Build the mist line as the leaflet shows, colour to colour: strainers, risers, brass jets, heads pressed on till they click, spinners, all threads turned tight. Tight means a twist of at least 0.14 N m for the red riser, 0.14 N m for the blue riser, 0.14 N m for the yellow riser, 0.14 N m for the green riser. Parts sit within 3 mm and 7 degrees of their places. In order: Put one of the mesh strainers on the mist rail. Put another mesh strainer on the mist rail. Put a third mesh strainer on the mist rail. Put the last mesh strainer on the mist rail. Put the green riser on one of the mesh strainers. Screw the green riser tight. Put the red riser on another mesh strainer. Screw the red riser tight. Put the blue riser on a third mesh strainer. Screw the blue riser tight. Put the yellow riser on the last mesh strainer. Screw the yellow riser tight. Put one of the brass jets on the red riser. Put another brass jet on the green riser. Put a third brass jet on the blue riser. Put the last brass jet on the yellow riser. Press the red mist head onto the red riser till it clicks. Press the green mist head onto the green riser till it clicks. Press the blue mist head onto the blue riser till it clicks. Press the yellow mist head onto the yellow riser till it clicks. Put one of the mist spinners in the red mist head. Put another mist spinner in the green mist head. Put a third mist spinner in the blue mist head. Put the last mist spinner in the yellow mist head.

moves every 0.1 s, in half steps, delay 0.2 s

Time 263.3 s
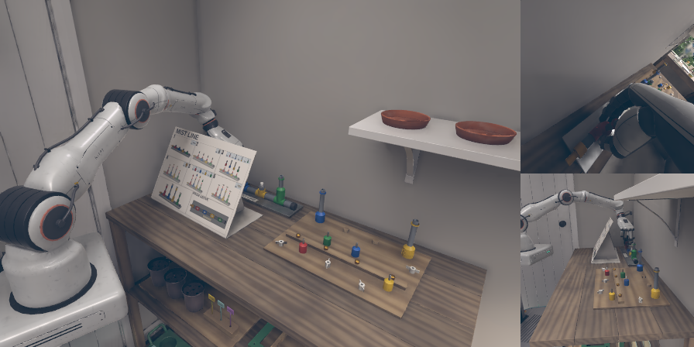C524 R471644560491600503596510473027t515540676i534587678m509589678r486560580l469559572e412557464

R500498498500486500500t503493500i500509500m500508500r500500504l501498504
R498496498500470500500t504494500i499508500r500498505l500498504
R498494498500456500500t504497500i499506500r500496506l501496505
R498496498502450500500t503500500r500498508l501498506
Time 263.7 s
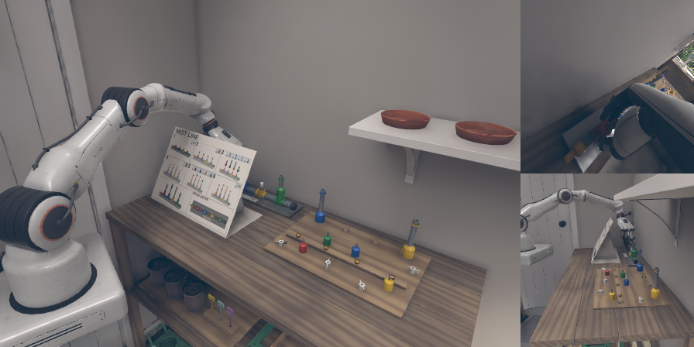C524 R471644560490600501598510486041t518534676i534596678m509597678r486559583l469557576e412553462

R500496498502450500500l501499505
R500496498502450500500r500501505l500501504
R498496498502452500500r500500503l501500503
R498496498502454500500
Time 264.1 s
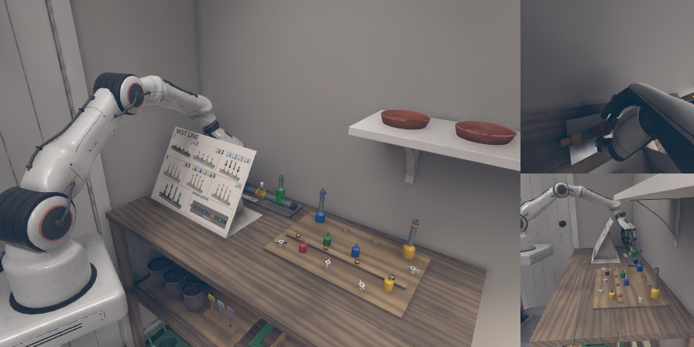C524 R471644559490599497598510519042t521534676i533598678m509598678r486557591l469555582e412545457

R501496496502466500500r500500501
R501496496502484500500
hold
hold
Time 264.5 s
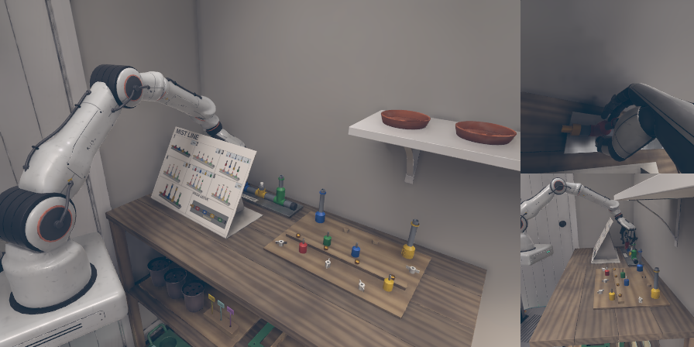C524 R471644559491599494588511547042t521534676i533598678m509598678r486557593l470555584e413540453

Rt501502500i500498500m500497500
Rt501504500i500496500m500495500
Ri500496500m500495500
Rt500503500i500496500m500495500
Rt500503500i500496500m500495500
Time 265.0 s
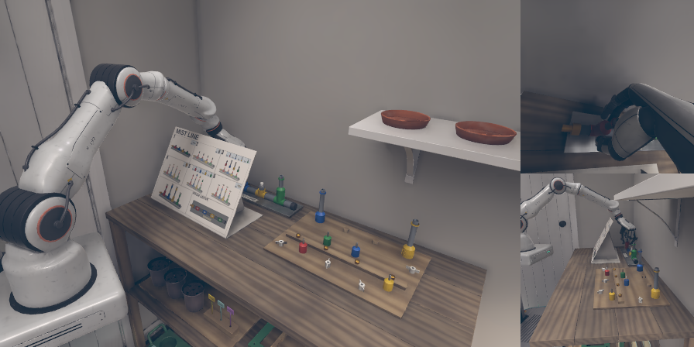C524 R471644559491599495588511547038t521536676i533596678m509595678r486557593l470555584e414539452

Ri500496500m500495500
Rt500503500i500496500m500495500
Rt500503500i500496500m499500500
R498498498i500499500m500498499
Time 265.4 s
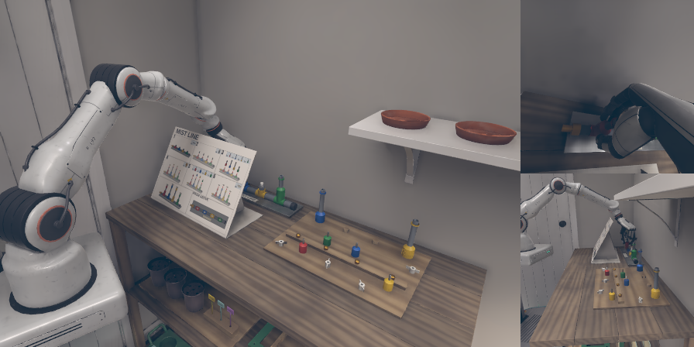C524 R471644559491599495588510547028t522540676i534589678m509588678r486557593l470555584e414539452

Rt501512497i499495498m500493497r500500497l500501498
Rt501517495i499492497m500491496r500500496l501500496
Rr500500496l501501496
R498496498500504500500t501516496i499492498m499491497r500500496l501501496
R500496498500522500500r500500496l501501496
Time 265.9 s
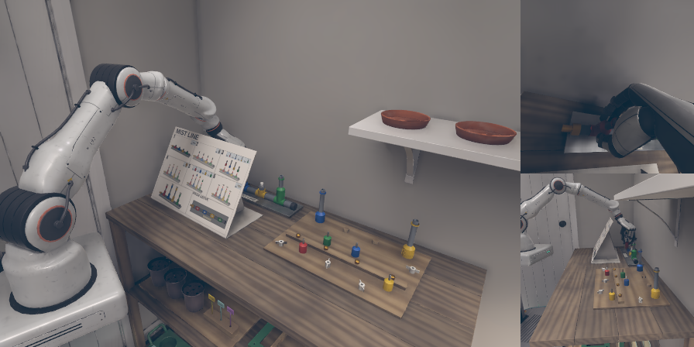C524 R471644559491599495588511547025t522542676i534588678m509588677r486557590l470555581e414539452

R500498498500540500500t501517496i498491498m500490497r500501496l500501497
R498498498500550500500r500501496l500501497
R499498496500554500500t505520495m500489496r499501496l500501497
R499498496500554500500t508522494i498491497m499487495r499501496l500501497
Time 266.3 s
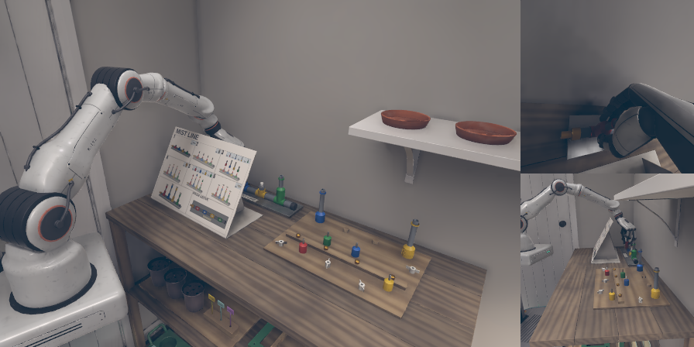C524 R471644560490599498597510523024t517542676i534587678m509588678r486558585l470557576e412543455

R499498496498552500500t511524493m498486494
R499498494498552500500t514523493r500502498l500501498
R499498494498548502500t517523493l500501499
R498498498498530502500
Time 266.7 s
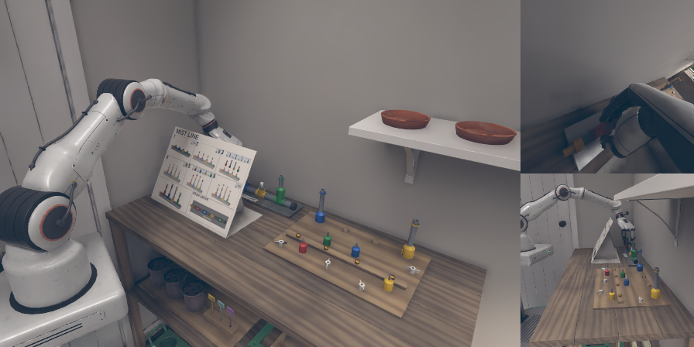C524 R471644559491600503598510484021t512544675i534586677m508587678r486559581l469559573e412552462

Rt519523493i498490496r499502499
hold
Rt521523494
Rt516517496i498493498m500491497
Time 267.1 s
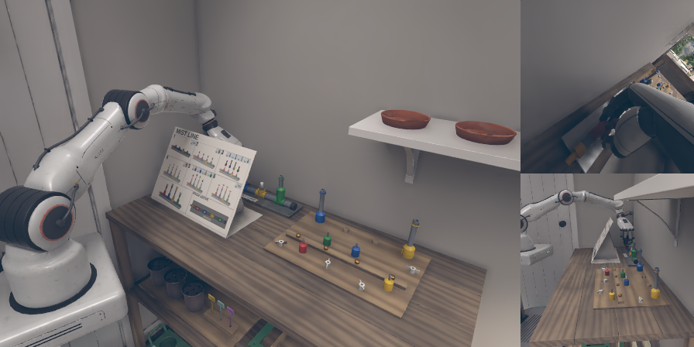C524 R471644559491600503595510472020t511544675i534586677m508586677r486561580l469559572e412557464

Rt506506499i499497499m500497499
R500496500500500500500t500499500i500501500m500501500r500499500
R500496500500498500500t500499500i500501500
Rt501498500i500502500m500502500
R498496498500496500500t502498500i500502500m500502500r500501500
R498494498t503495500i500506500m500507500r500500502l500499502
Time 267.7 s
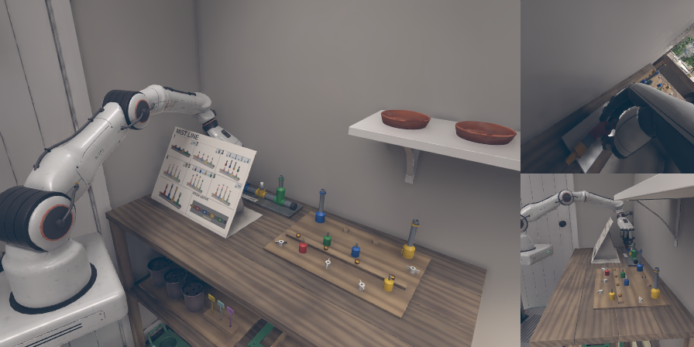C524 R471644559491600503596509473025t510542675i534588677m508588678r485560580l469559572e412557465

R498476498t507492501i500508501m500511500
R500456498t508495501i499507501m500507500r500497508l501497507
R500442498t506498501r500498505l501499504
R501442496t504500501i500502500l501498507
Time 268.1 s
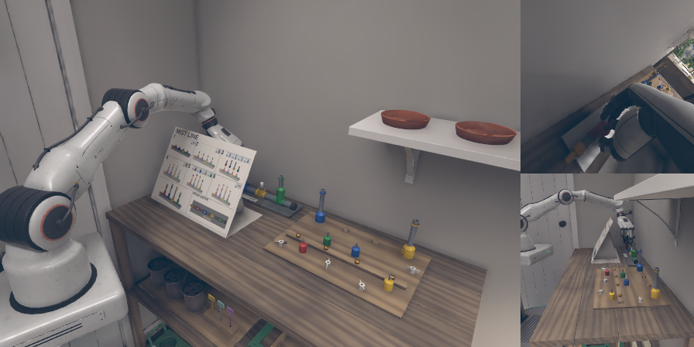C524 R471639560491600503596509474041t517535676i534596678m508598678r486559584l469557576e412555464

R498444498i500501500r500500503l501499506
R501446494
R513442486500498500500r500500503
R528442473500496500500m501500500r500500503
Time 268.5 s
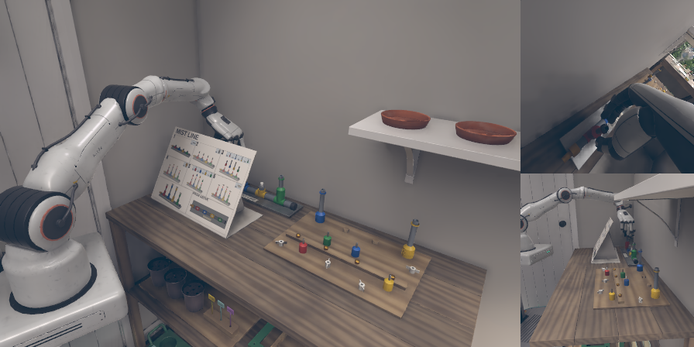C524 R471629560491600503596509474042t521535677i534598678m508598678r486558589l469555583e412554463

R552450456500492500500r500500503
R572462440500490498500
R581472429500490498500r500499502
R581478429500490498500
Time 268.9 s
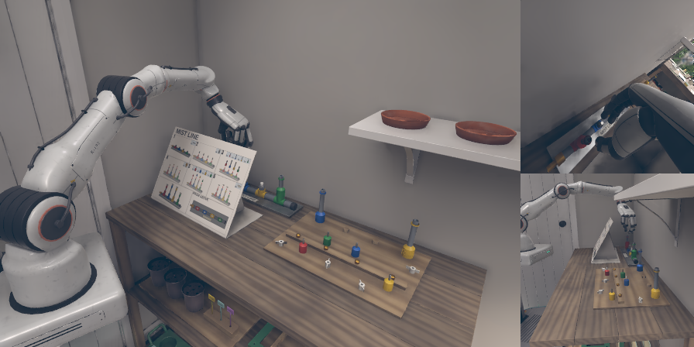C524 R482617551492600502597509479042t521535677i534598678m509598678r486558593l470556584e415543455

R582484430499490496500
R582486432499490496500
R582486430499490496500
R585488428501490496500
